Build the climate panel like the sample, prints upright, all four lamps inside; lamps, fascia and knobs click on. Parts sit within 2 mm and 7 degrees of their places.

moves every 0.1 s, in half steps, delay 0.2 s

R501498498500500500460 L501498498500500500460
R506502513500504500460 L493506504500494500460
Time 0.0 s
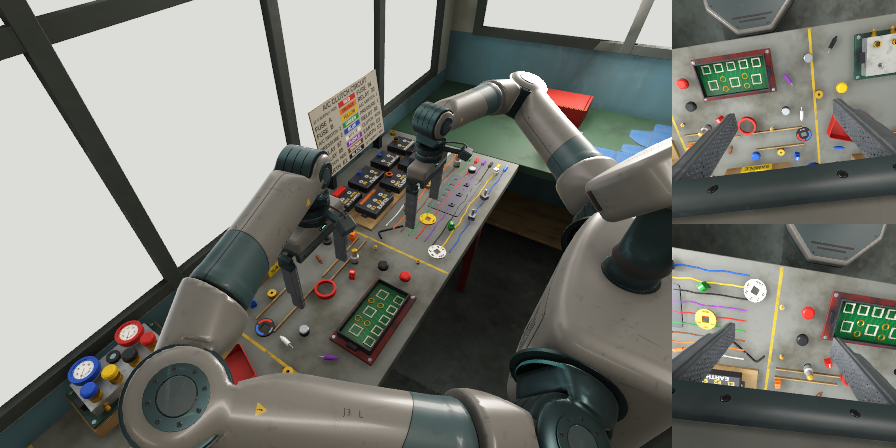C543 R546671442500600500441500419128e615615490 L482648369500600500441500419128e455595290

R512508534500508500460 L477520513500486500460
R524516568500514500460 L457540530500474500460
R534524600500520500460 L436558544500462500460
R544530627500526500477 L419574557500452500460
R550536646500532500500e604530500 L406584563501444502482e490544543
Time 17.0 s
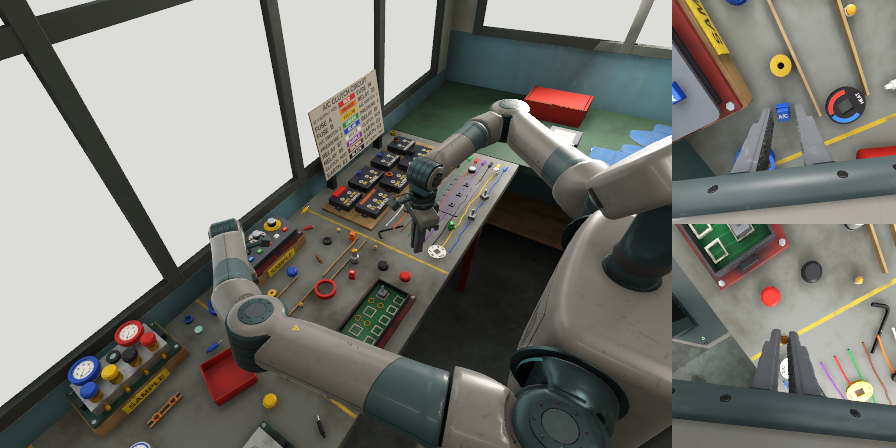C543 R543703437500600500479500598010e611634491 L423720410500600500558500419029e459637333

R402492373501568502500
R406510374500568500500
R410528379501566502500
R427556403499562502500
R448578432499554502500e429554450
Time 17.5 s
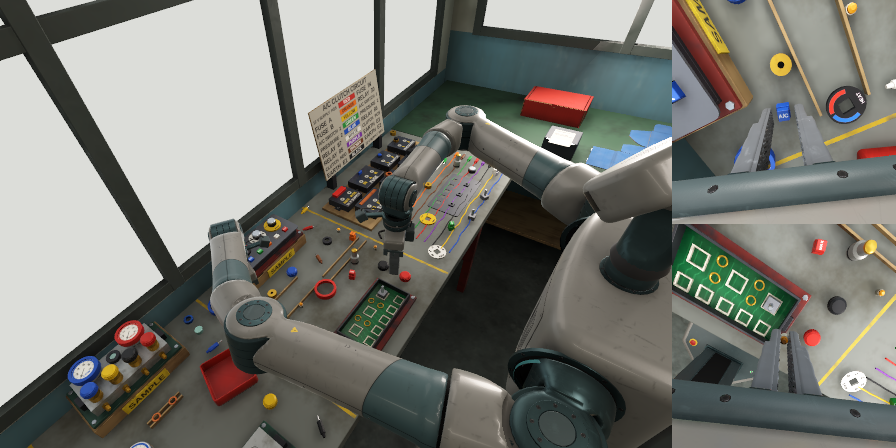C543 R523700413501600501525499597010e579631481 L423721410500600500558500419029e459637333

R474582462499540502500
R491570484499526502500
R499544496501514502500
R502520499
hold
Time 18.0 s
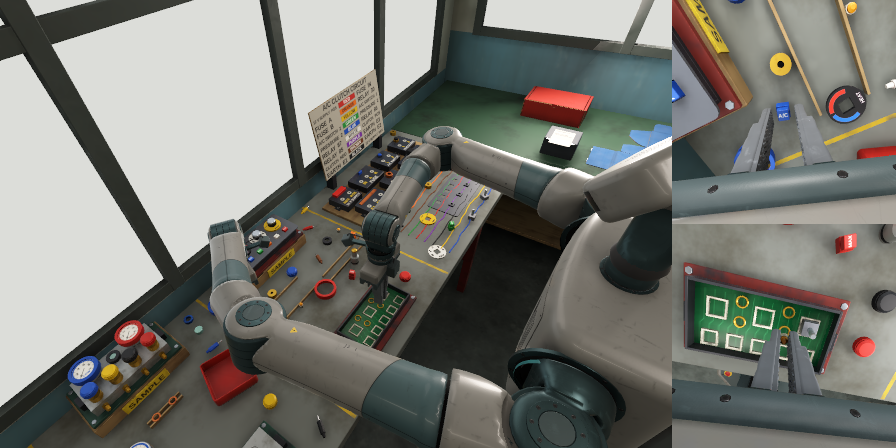C543 R515714402500600500554500584010e563640471 L423721410500600500558500419029e459637333

hold
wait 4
R502498501
hold
hold
hold
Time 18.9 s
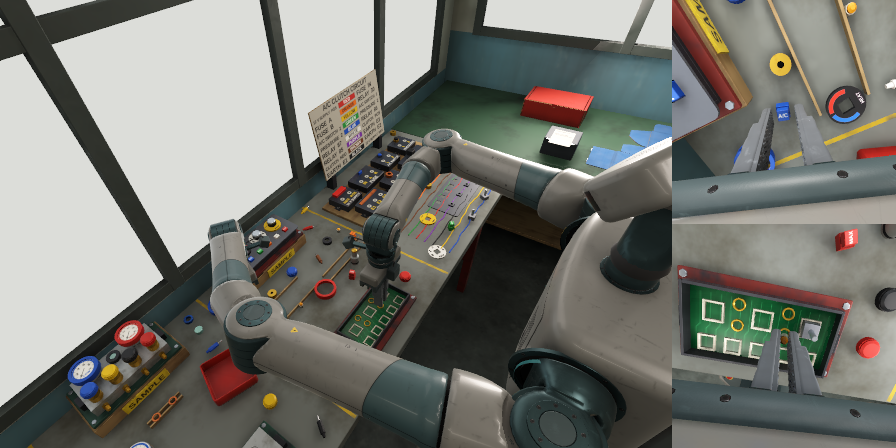C543 R515716402500600500555500583010e563642471 L423721410500600500558500419029e459637333

hold
R503506497498500501500
R503512497
R503516497
R504516499
R504514499
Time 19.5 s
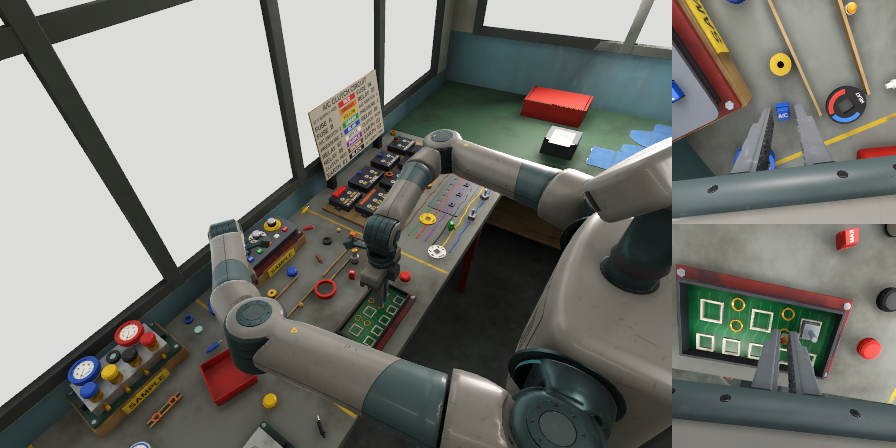C543 R515717402500600500555500583010e564643471 L423721410500600500558500419029e459637333

R502514499
R501514498
R501514498
R502516499
R502522499
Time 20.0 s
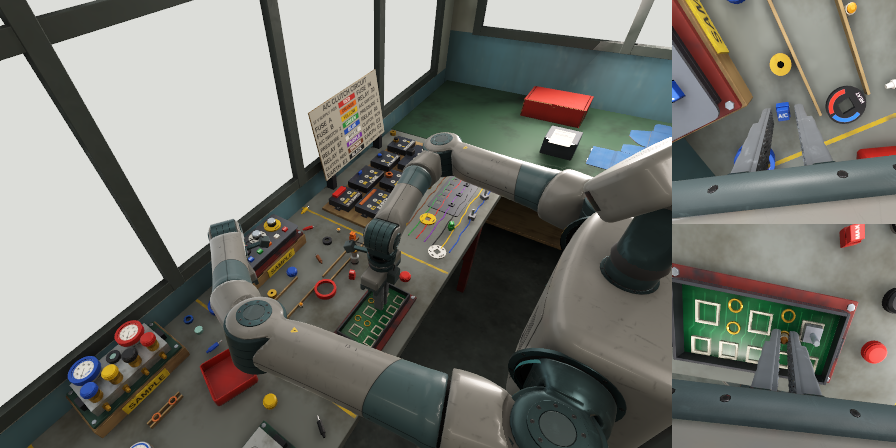C543 R515720402500600499555501583010e564645471 L423720410500600500558500419029e459637333

R502528499
R502532499
hold
hold
R502520499
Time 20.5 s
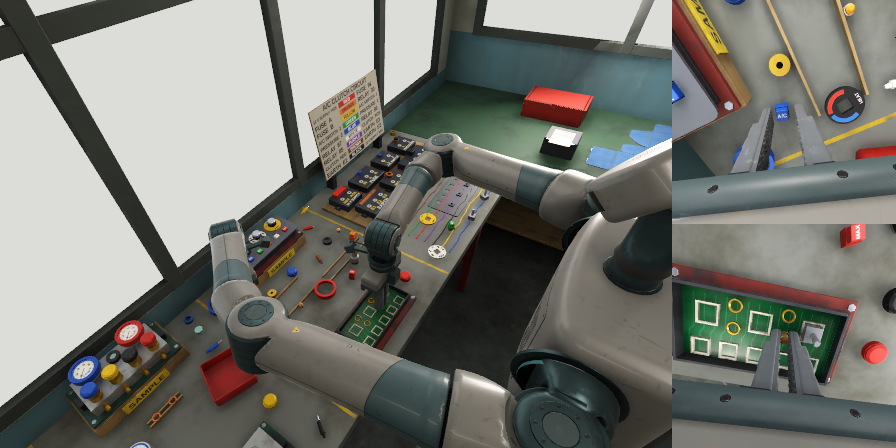C543 R515720402499600500555501583010e564646471 L423720409500600500558500419029e459637334

R502510499
R502500499
R502494499
hold
R502492499
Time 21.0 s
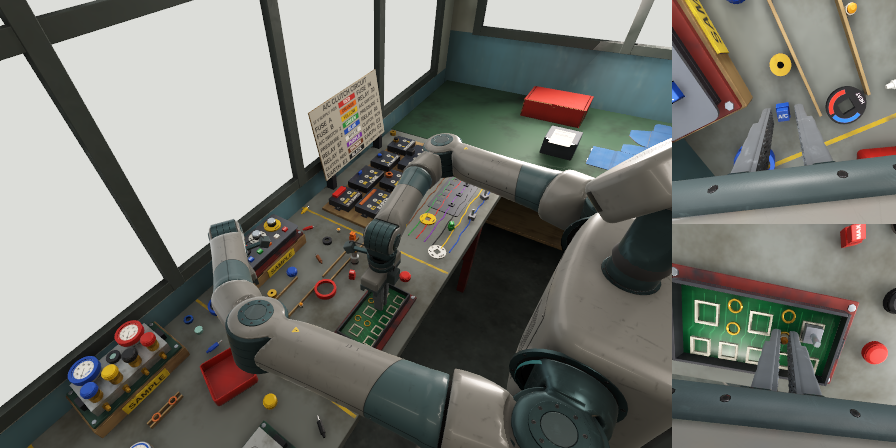C543 R515720402500600499555501584010e564646471 L423721410500600500558500419029e459637334

hold
hold
hold
R502492499500500500510
hold
hold
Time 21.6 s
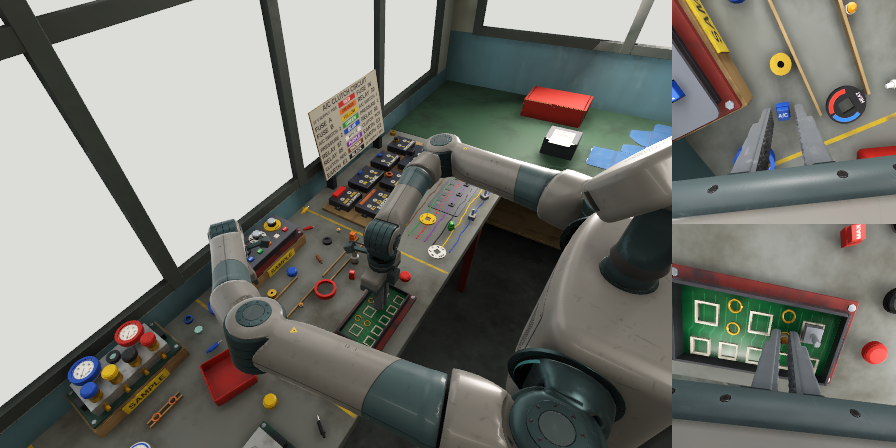C543 R515720402500600499555501583010e564646471 L423721410500600500558500419029e459637333

hold
R502498499
R502476499
R502450501
R501416518501502502500e510444514
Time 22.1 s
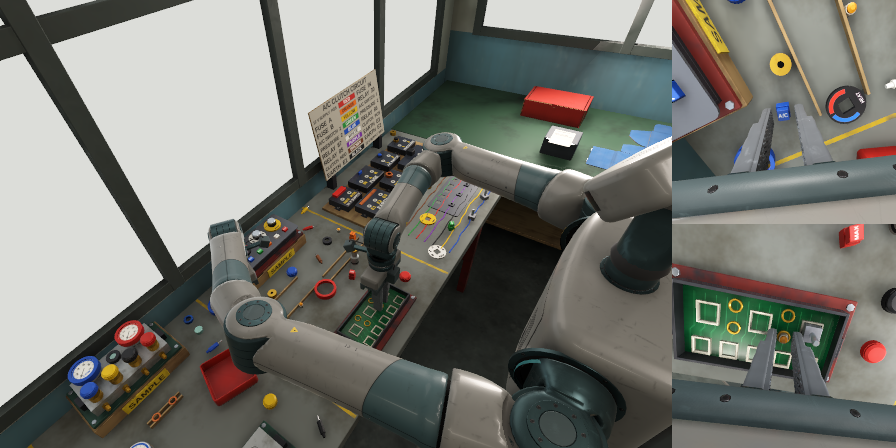C543 R515719402500600499555501583020e564645471 L423721410500600500558500419029e459637333

R502400543500504500500e526430524
R503408587500506500500
R504432626500508500500
R506462655500508500500
R506482667500508500500
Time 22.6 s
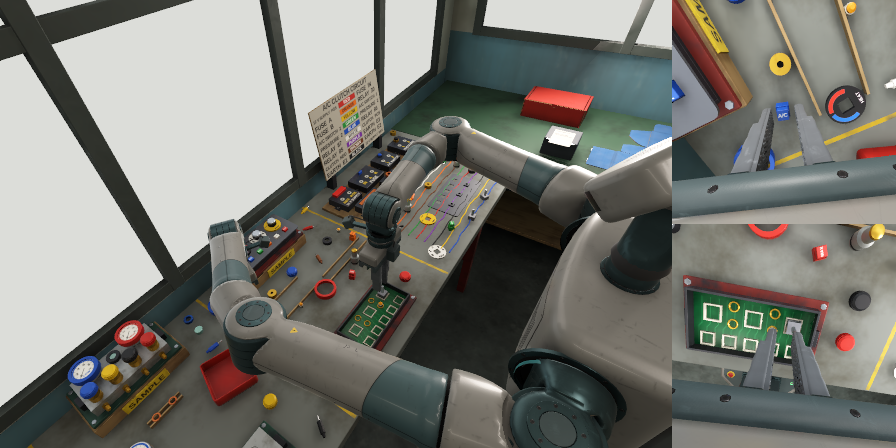C543 R515704410499600500557501582020e568635475 L423720409500600500558500419029e459637333

R505494670502508499500
R504500668502508499500
R502512656502508499500
R503524635502506499500
R504538597e534514511
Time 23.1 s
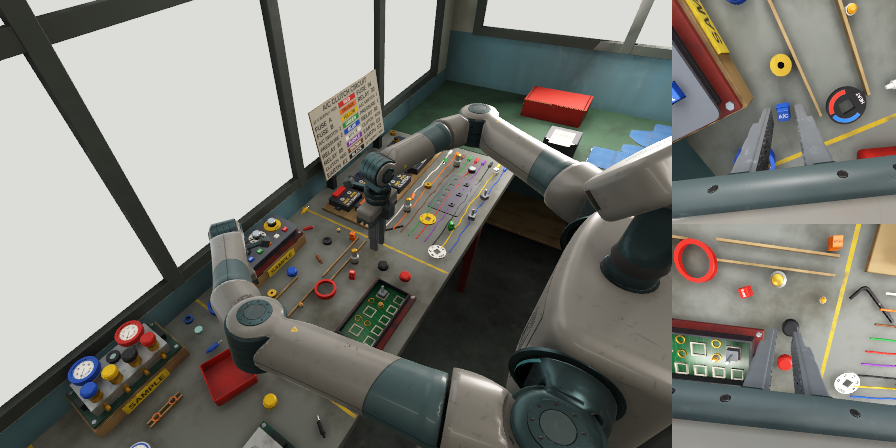C543 R516701444500600499561501579020e588632485 L423720410500600500558500419029e459637333

R503542560
R502532527
hold
hold
hold
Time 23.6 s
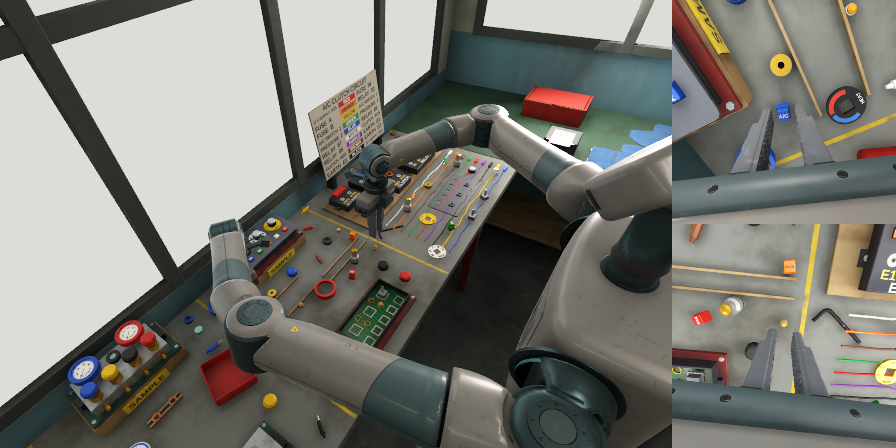C543 R516708460500600499563500578020e597635488 L423720410500600500558500419029e459637333

hold
hold
hold
R499498496
hold
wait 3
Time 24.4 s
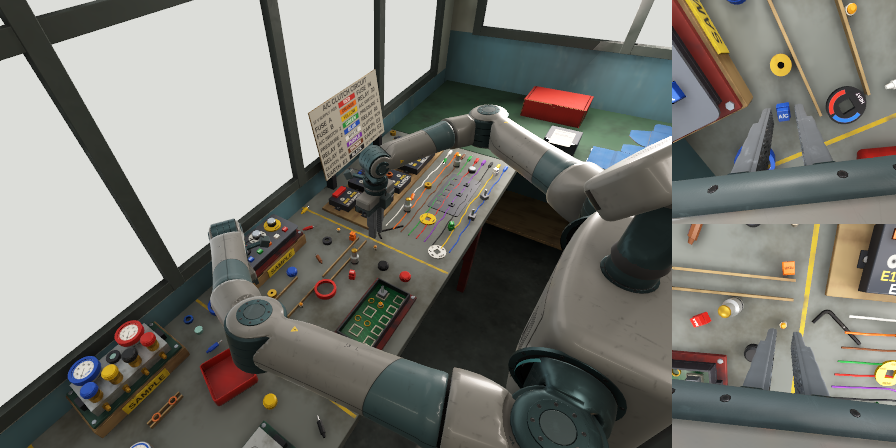C543 R516708460500600500563500578020e597635488 L423720410500600500558500419029e459637333

R501510498500502500504
R501524496
R501546496
R501562496
R501566498
R501562498
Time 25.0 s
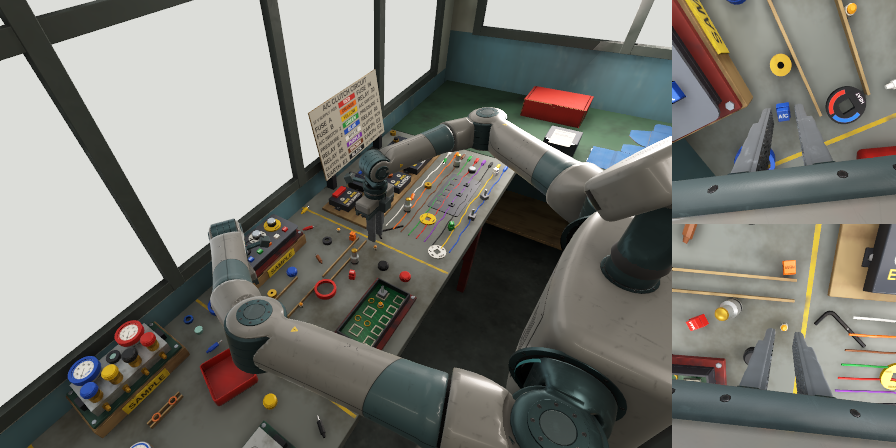C543 R516713460500600500564500577024e596637488 L423720410500600500558500419029e459637333

R501546498
R501532498
R501518498
R501510498
hold
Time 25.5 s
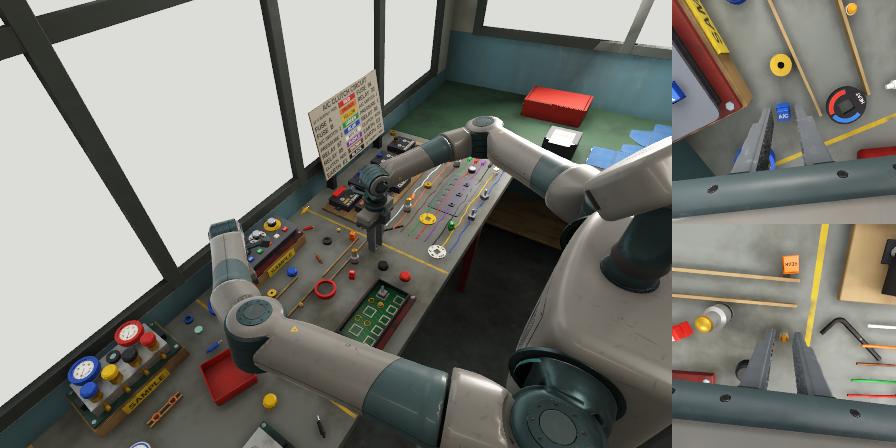C543 R516723460500600500564500577024e596643487 L423721410500600500558500419029e459637333

hold
hold
hold
R499498498500500500476
hold
hold
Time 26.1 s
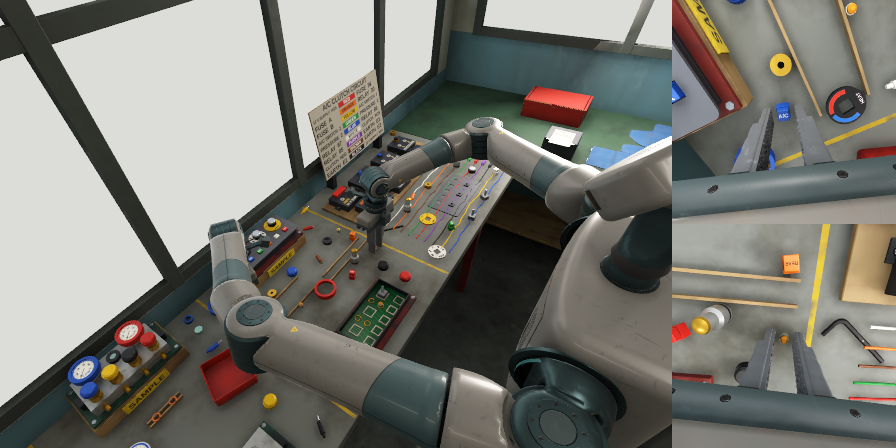C543 R516724460500600500564500577024e596644487 L423720410500600500558500419029e459637333

R501498498
R501486498
R501464498
R501430496
R502398491
R497382470e485442500
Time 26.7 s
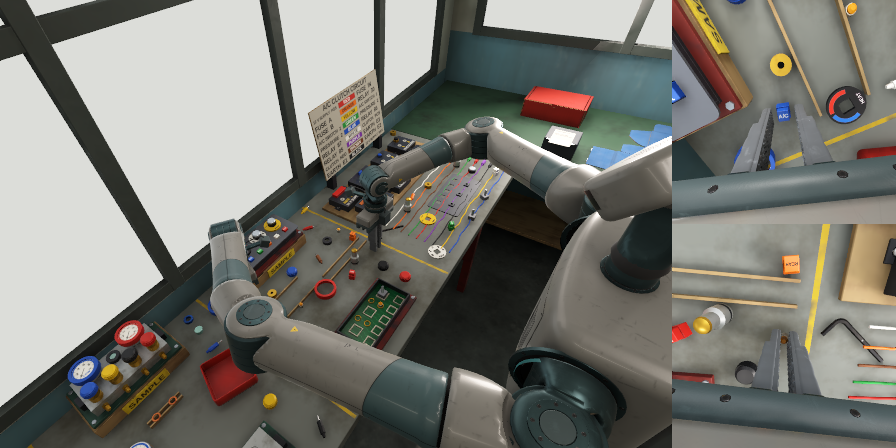C543 R516723460500600500564500577010e596643487 L423721410500600500558500419029e459637333

R493384433e467440493
R488408395
R484440363
R484470346
R481488339
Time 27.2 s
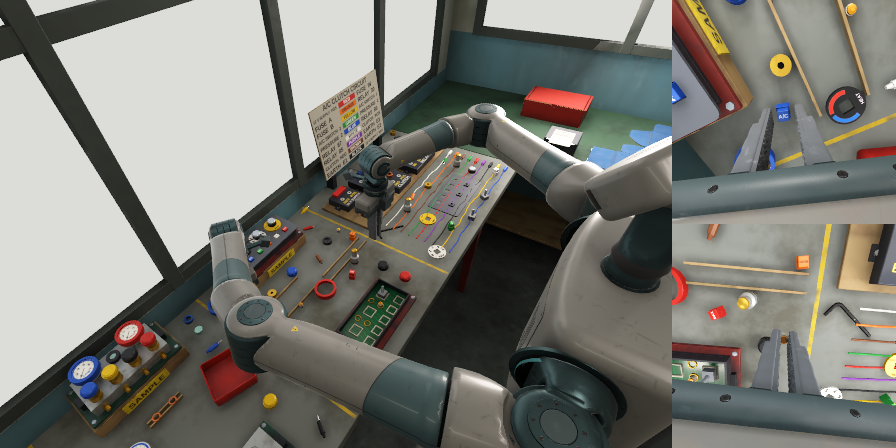C543 R515703452499600500564501577010e593633487 L423720410500600500558500419029e459637333

R481502339
R481518339
R485542358e403524441
R489568393e427542451
R495582433
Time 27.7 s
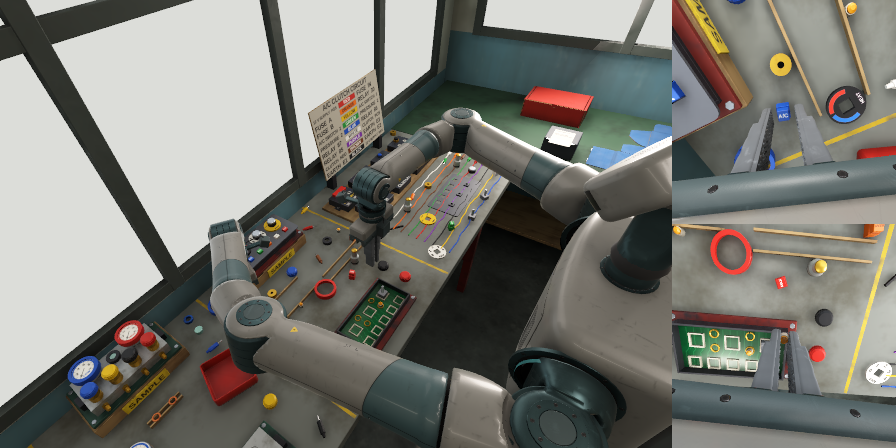C543 R511700421500600500564500577010e573632478 L423721410500600500558500419029e459637333

R499578467
R502558487
R503532497
hold
hold
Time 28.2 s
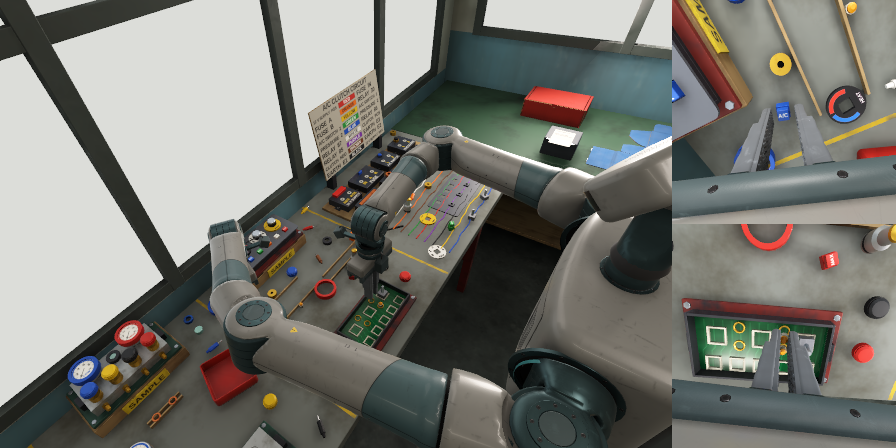C543 R509714406500600500564500577010e563641471 L423721410500600500558500419029e459637333

hold
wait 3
R502498501
hold
hold
hold
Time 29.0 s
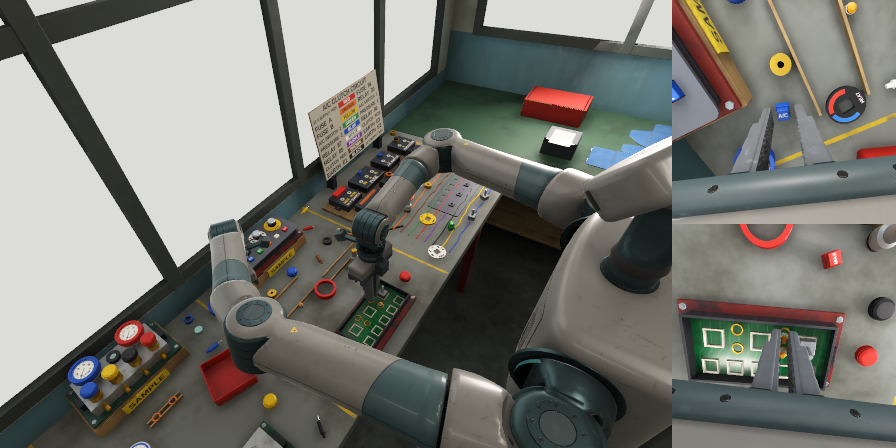C543 R509716406500600500564500577010e564642471 L423721410500600500558500419029e459637333

R501504498
R501510498
R501516498
R502516499
R502514499
R504512499
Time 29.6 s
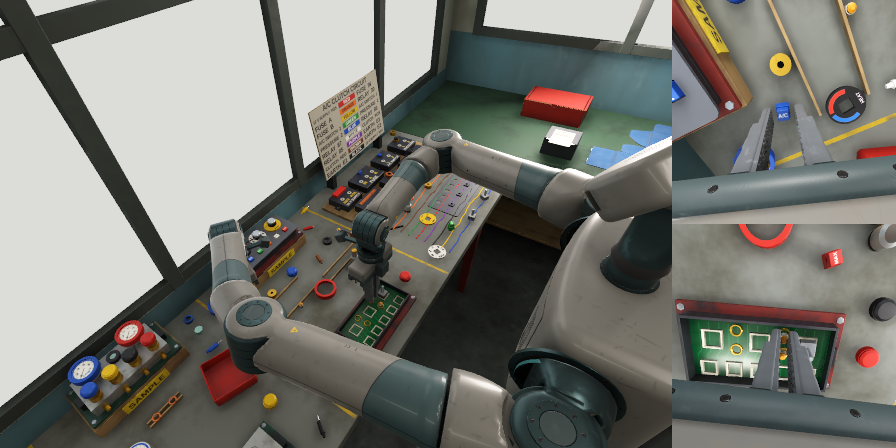C543 R509717406500600500564500577010e564643471 L423721410500600500558500419029e459637333

R504514499
R502516499
R502518499
R502524499
R502528499
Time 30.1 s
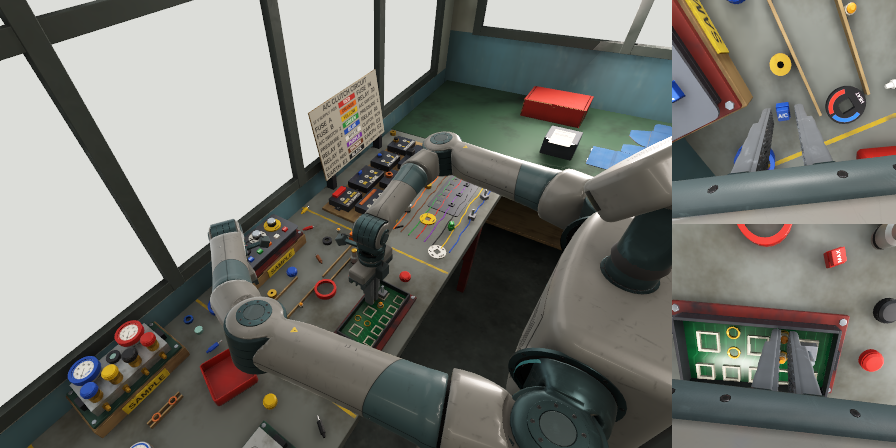C543 R509720406500600500564500577010e564645471 L423720410500600500558500419029e459637333

R502532499
hold
hold
R502520499
R502508499
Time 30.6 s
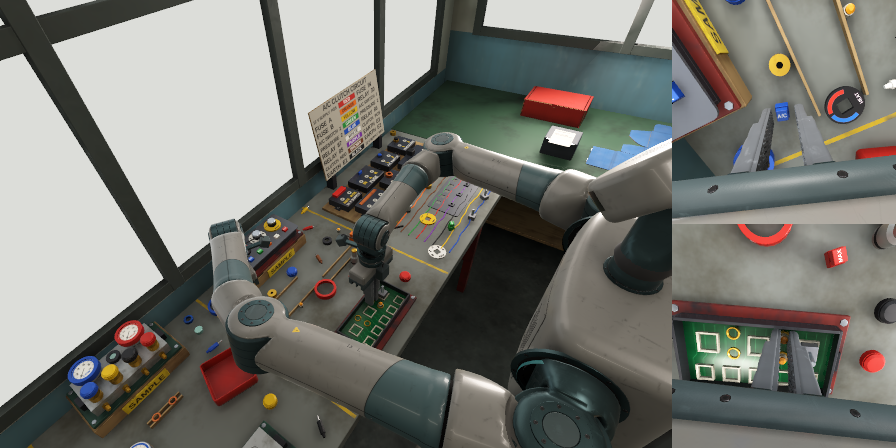C543 R509720406499600500564500577010e564645471 L423720409500600500558500419029e459637334

R502500499500500500500
R502494499
R502492499
hold
hold
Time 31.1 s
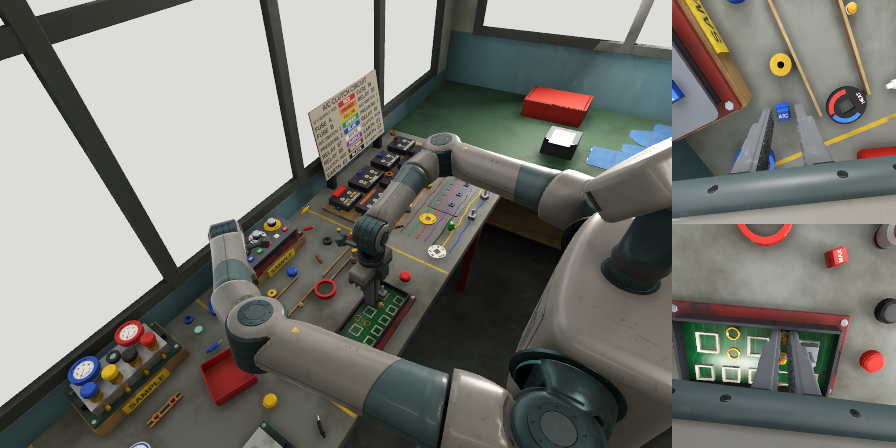C543 R509720406500600500564500577010e564645471 L423721410500600500558500419029e459637334

hold
hold
R502492499500500500510
hold
hold
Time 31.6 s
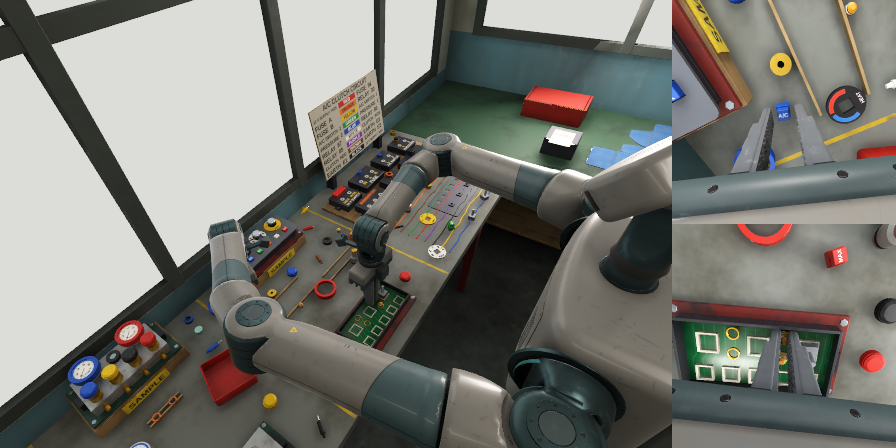C543 R509720406500600500564500577010e564645471 L423720410500600500558500419029e459637333

hold
R502498499
R502478499
R501452502500498500500
R499418517501496502500
R495402539500492500500e518432520
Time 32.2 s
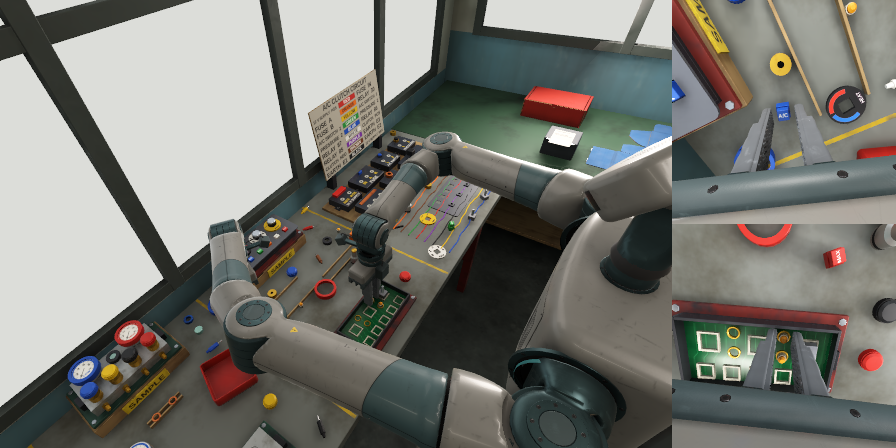C543 R509719407500600500564500577020e564644471 L423721410500600500558500419029e459637333

R488408579500490500500e538438530
R484430613500488500500e555452538
R479458640500488500500
R477480653500486500500
R474492660500486500500
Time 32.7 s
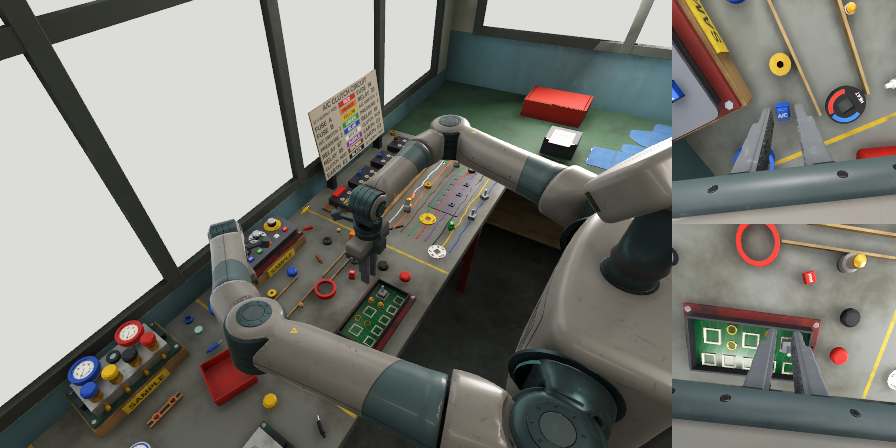C543 R507703417500600500560500580020e569633475 L423720409500600500558500419029e459637333

R474496660502486499500
R474498660502488501500
R476502657502488501500
R476514645502488501500
R481526625502488501500
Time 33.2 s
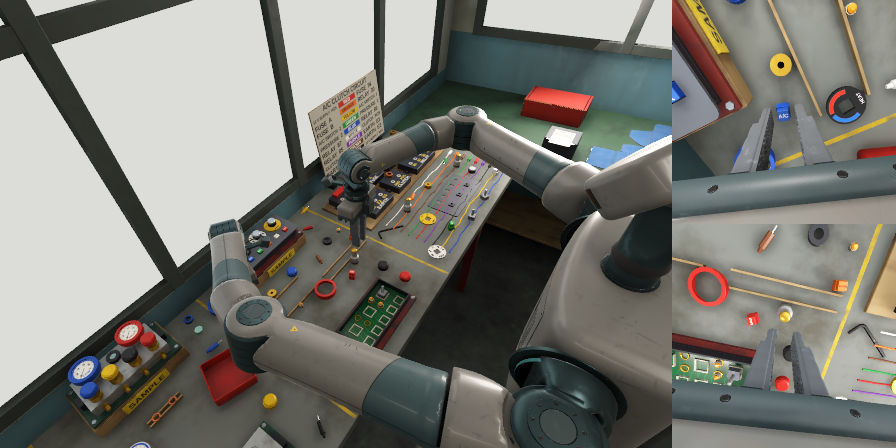C543 R502700448500600499552500586020e580632482 L423721410500600500558500419029e459637333

R484538588
R491542555
R495532525
hold
hold
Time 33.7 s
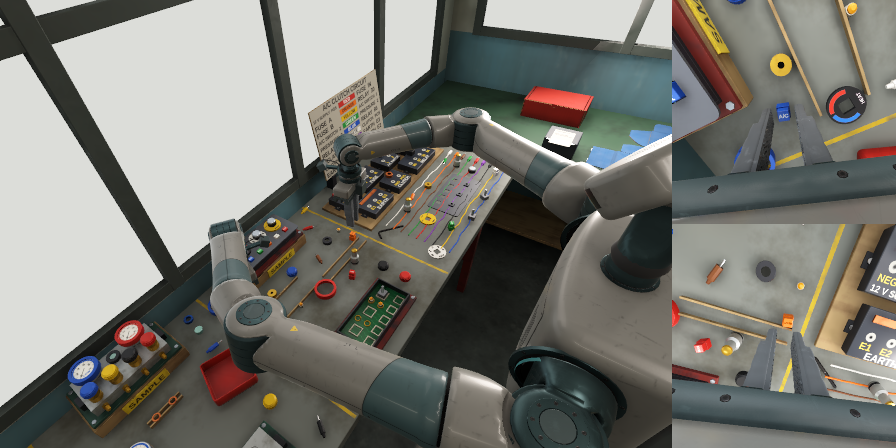C543 R498706472500600499546500589020e583634483 L423721410500600500558500419029e459637333

R501500498500498500500
hold
hold
hold
R501522498500502500510
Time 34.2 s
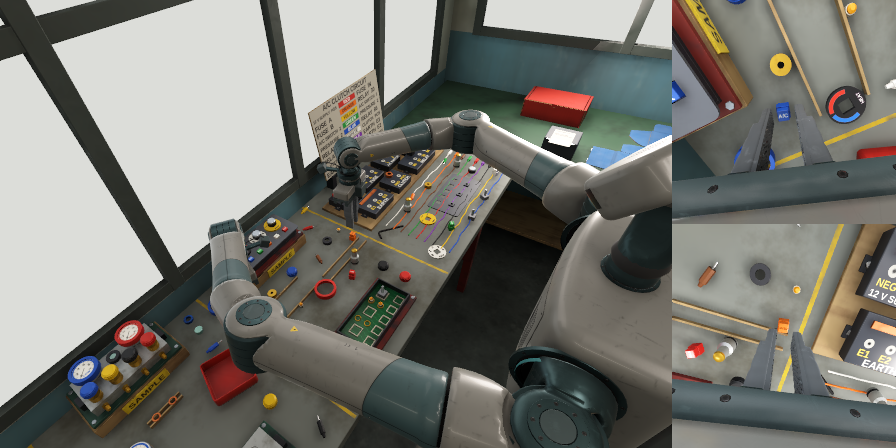C543 R498708473500600500545500589020e583636483 L423720410500600500558500419029e459637333

R501544496
R501562496
R499558496
R499546498
R499532498
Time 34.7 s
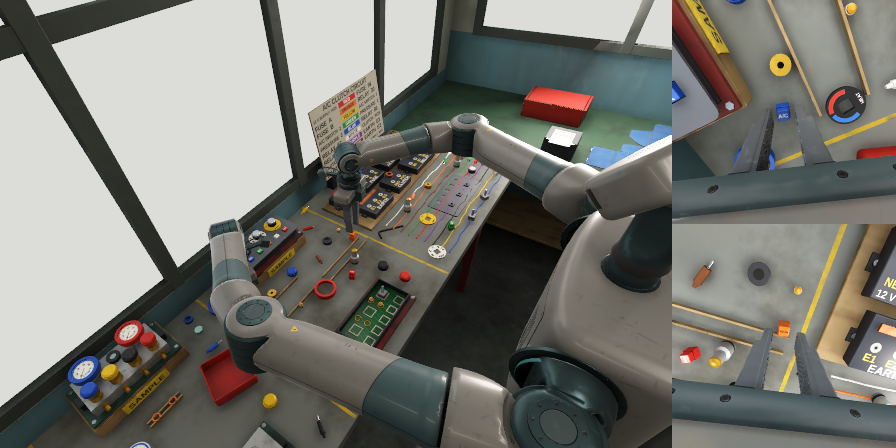C543 R498713473500600500546500589030e582639482 L423720410500600500558500419029e459637333

R501518498
R501510498
R501504498
hold
hold
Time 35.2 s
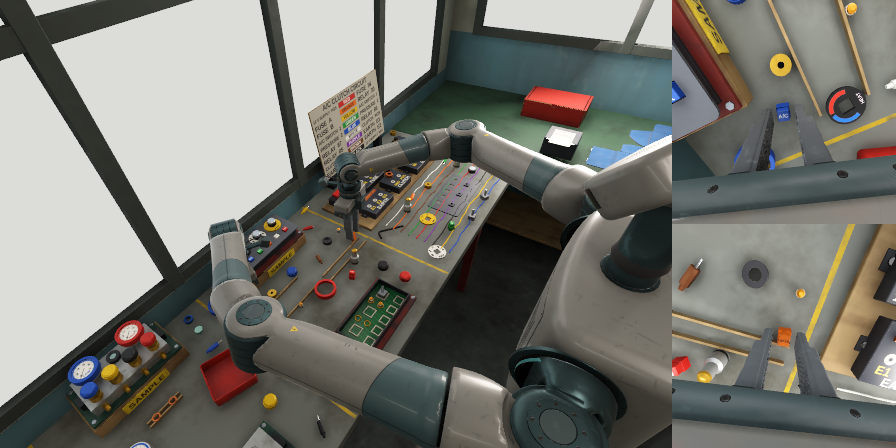C543 R497721473500600500546500589030e582642482 L423720410500600500558500419029e459637333

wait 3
R501496498
hold
R501496496
hold
hold
R501498498500500500470
hold
hold
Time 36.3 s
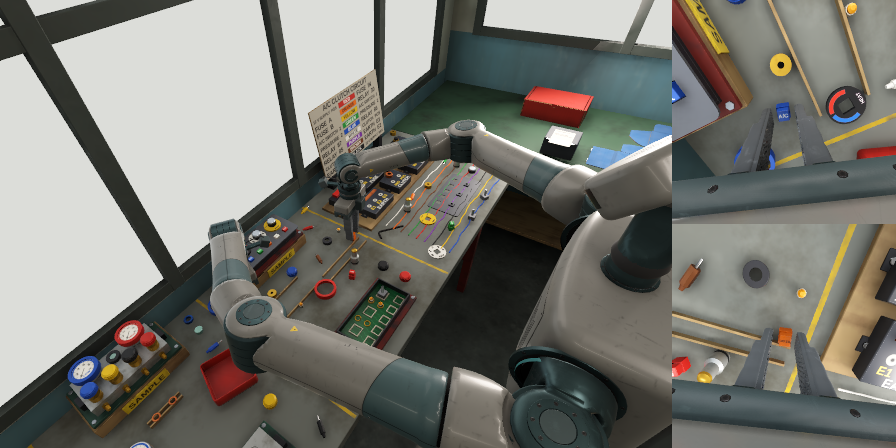C543 R497721473500600500546500589030e582642482 L423720410500600500558500419029e459637333

hold
R501486498
R501464498502496499500
R501440498502484499500
R501422498500464500500
R503412491500444500500
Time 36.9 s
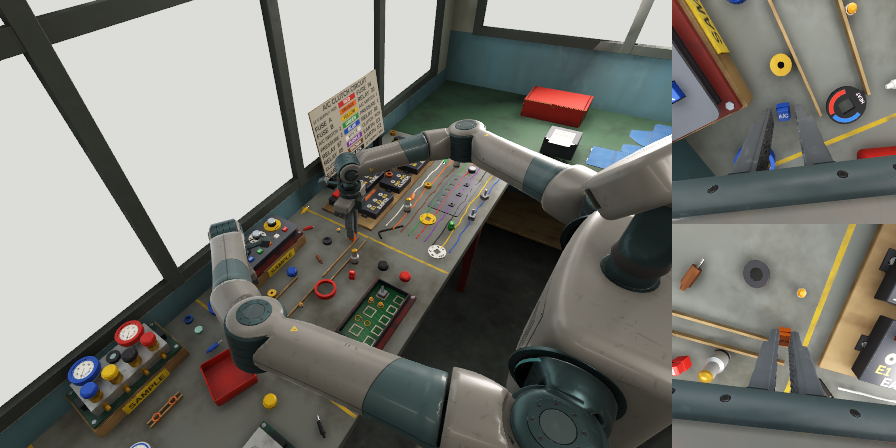C543 R497719473500600500546500589014e582642482 L423721410500600500558500419029e459637333

R506406479500428500500
R511412459500420500500e496450501
R516424441500418500500
R520444421500418500500
R523464408499418498500
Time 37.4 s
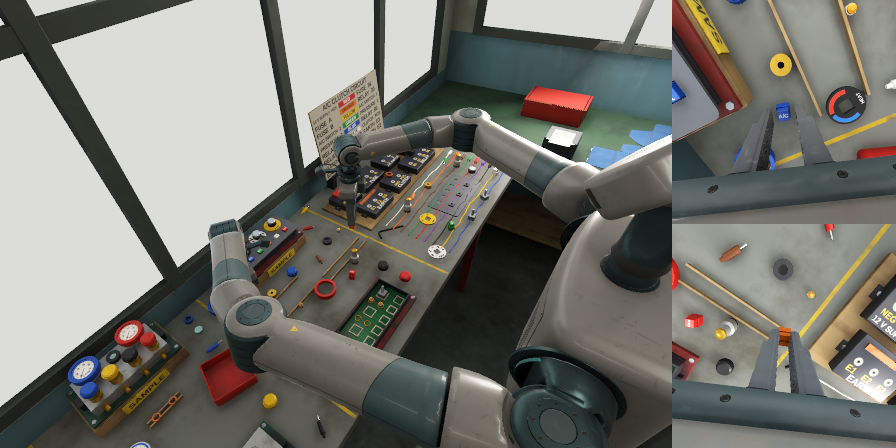C543 R498703470500600500510500599014e583633483 L423721410500600500558500419029e459637333

R525480401499418498500
R526490398499418498500
R526496396500418500500
R526498396498418501500
R525498395498418499500
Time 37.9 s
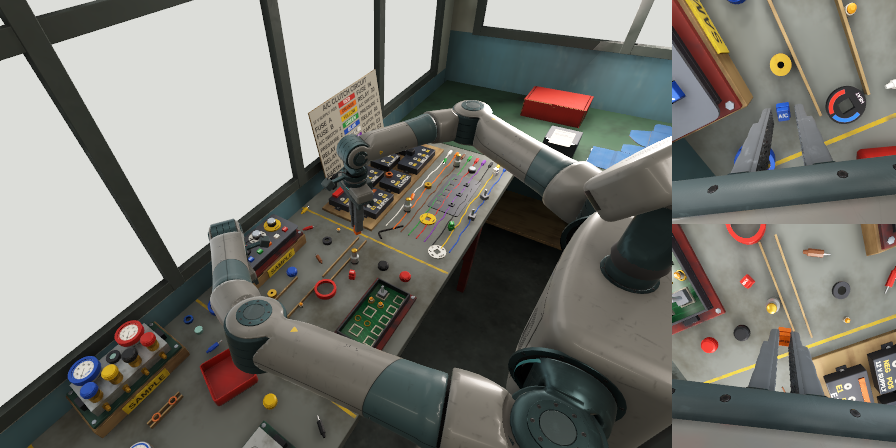C543 R502695453500600501454499589014e582629483 L423720410500600500558500419029e459637333

R526498396498418499500
R526498396499418498500
R526498396500418500500
R526498396500418500500e458500477
R526498396500418500500e455498474
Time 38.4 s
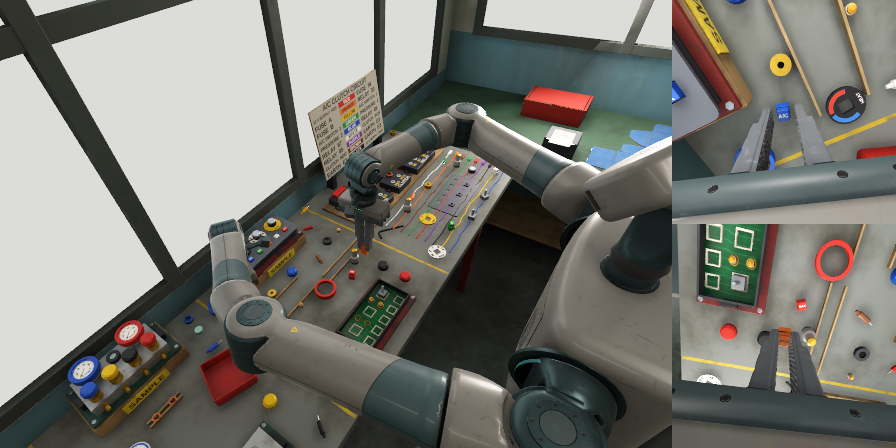C543 R507695432500600500413500549014e577629480 L423720410500600500558500419029e459637333

R526500398499418498500e449498469
R526500396499416498500e449504469
R526502398499418498500e445506464
R526508398500418500500e445510462
R525520403500418500500e444516460
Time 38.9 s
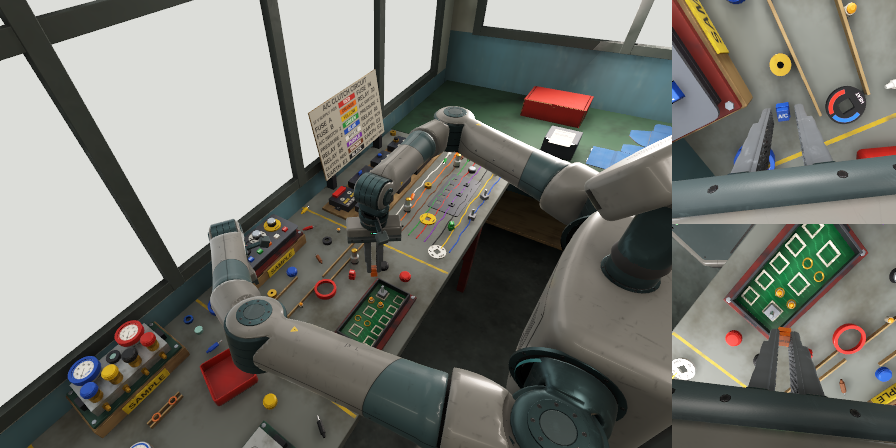C543 R512695412500600501400500494014e568629475 L423720410500600500558500419029e459637333

R523536410498418501500e448528459 Le505506509
R518554428498420499500
R514566450498428499500
R508568472500442500500
R505560488500460500500
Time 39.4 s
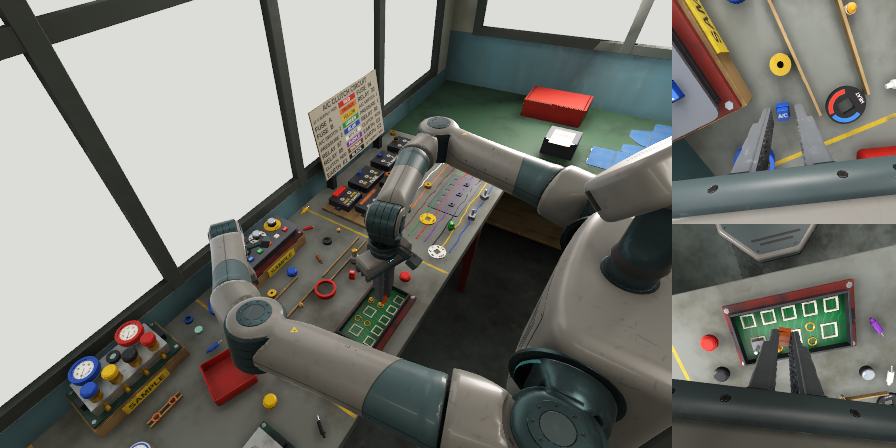C543 R516701393500600500420500440014e557632467 L423721410500600500558500419029e459637333

R503544495501476502500
R502526499
hold
hold
R502498499500500500500
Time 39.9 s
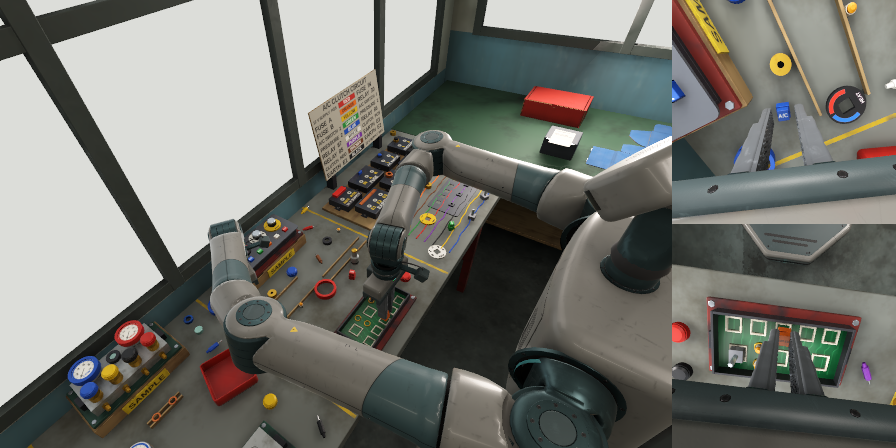C543 R517712390500600500440500420014e555640465 L423721410500600500558500419029e459637333

hold
R502500499
R502504499
R502510499499500498500
R502512499
R500514500
R502512499
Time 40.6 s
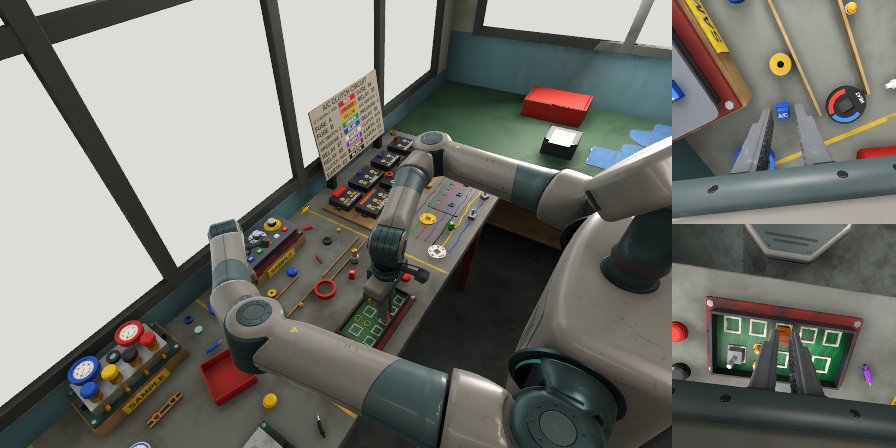C543 R517713390500600500441500419014e555640465 L423721410500600500558500419029e459637333

R502510499
R502510499
R502508499
R502510499
hold
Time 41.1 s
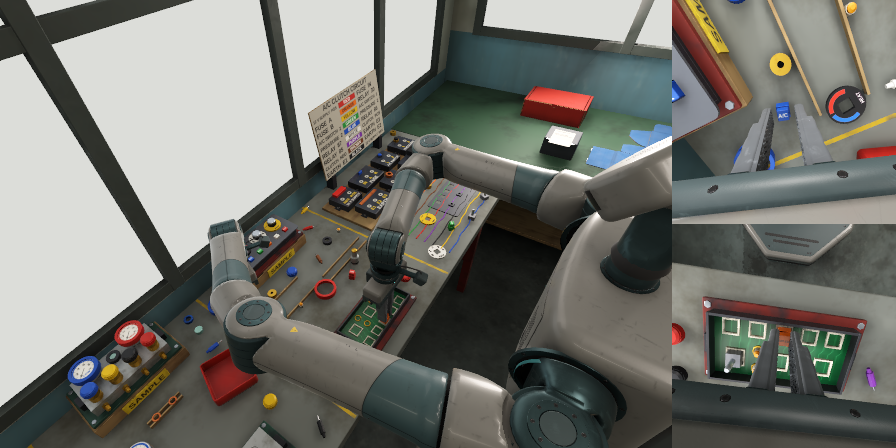C543 R517715390501600500441500419014e556642465 L423720410500600500558500419029e459637333

hold
hold
R502502499500500500516 L504498499500500500470
hold
hold
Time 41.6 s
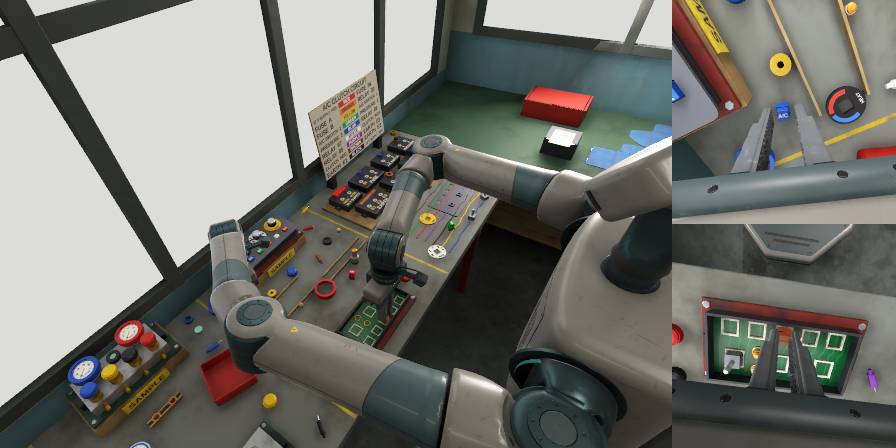C543 R517716390500600500441500419014e556643465 L423721410500600500558500419029e459637333

hold
R502494499 L501494498
R504472501 L501472498500496500500
R508448506500504500500 L503444497500490500500
R522420525500514500500 L511406495500472500500
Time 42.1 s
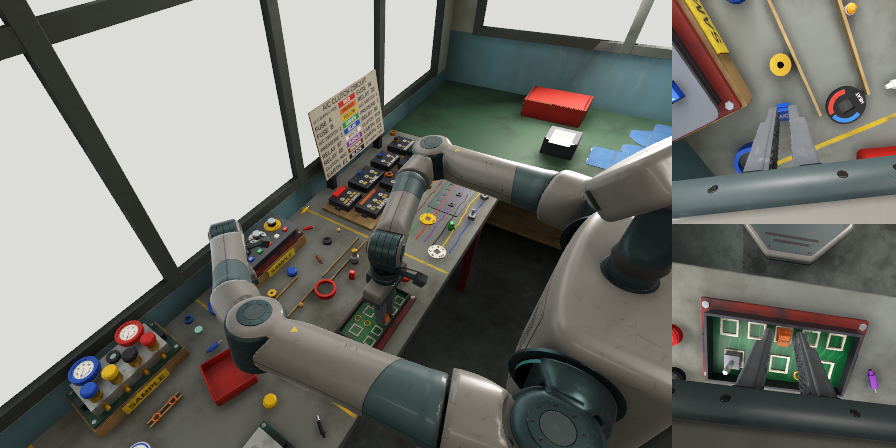C543 R517717390501600500441500419030e556643465 L423720410500600500558500419014e459637333

R542408550500526500500 L524382491500452500500
R564424581502536499500 L556384477500436500500
R583448605500540500500e618462582 L591400462499428498500
R597474622500542500500 L624434446499422498500e475442418
R604488632500542500500 L646464438501418498500e478452419
